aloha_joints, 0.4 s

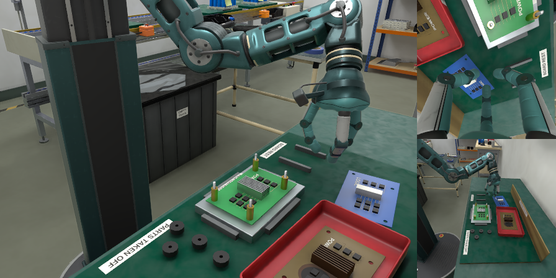R joints -43 32 80 -40 -101 -112, 478 274 105, -1 0 -100, -79 61 0, 31, tips 0 -24 152, 21 12 152, -21 12 152. Torso joints 705. Base. Camera 842 -242 428, -75 49 -46, 54 84 0
[-0.747, 0.565, 1.392, -0.702, -1.770, -1.948, 0.21, 0.000, -0.024, 0.152, 0.021, 0.012, 0.152, -0.021, 0.012, 0.152, 0.705, 0.000, 0.000, 0.000]

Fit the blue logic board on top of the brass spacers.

[-0.751, 0.795, 0.869, -0.682, -1.515, -1.783, 0.21, 0.000, -0.023, 0.152, 0.020, 0.012, 0.152, -0.020, 0.012, 0.152, 0.705, 0.000, 0.000, 0.000]
